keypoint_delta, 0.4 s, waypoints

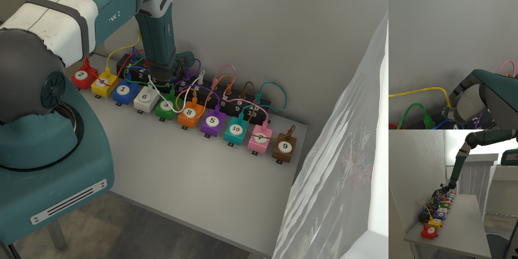R 9 820 1017, -31 70 64, 90 0 44, 12, tips 15 28 125, 15 66 125, 6 43 74. Base. Camera 1653, 7 75 66, 100 -9 0

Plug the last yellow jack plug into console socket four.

R499501500508501503495501496t500505500i500495500m500500500 B500500500
